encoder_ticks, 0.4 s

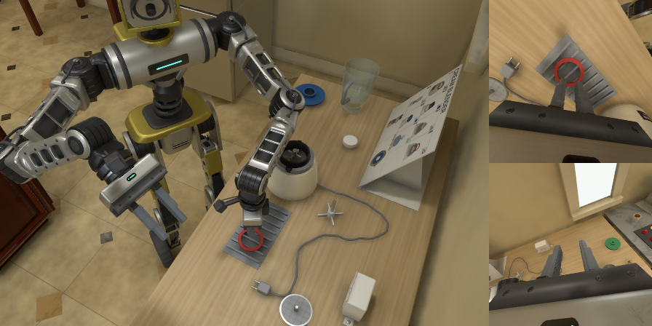R joints 89 45 -56 90 -113 67 22, 626 -197 444, 80 32 -51, 36 -93 0, 34. L joints 70 10 -74 67 -112 92 -63, 515 28 87, -1 -3 -100, -89 45 0, 18. Torso joints 482. Base. Camera 1006 -251 1047, -56 30 -77, 49 87 -1
3060,2554,1409,3073,764,2814,2293,34,2843,2159,1205,2805,777,3094,1328,18,482,0,0,2048

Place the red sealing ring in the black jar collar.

3059,2555,1410,3072,764,2813,2292,34,2842,2143,1192,2786,767,3090,1326,18,482,0,0,2048
